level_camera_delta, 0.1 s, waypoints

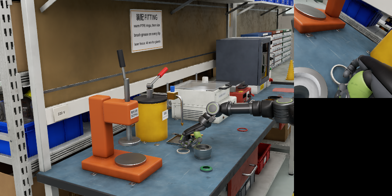R 175 560 1472, -7 97 -25, -95 1 31, 9, tips 19 33 97, 21 67 97, 6 50 71, -12 46 64, -26 44 58. Camera 1426, -1 21 98, 100 4 0

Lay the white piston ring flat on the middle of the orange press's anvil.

R498520492502500498499t500500500i500500500m500500500r500500500l501500500
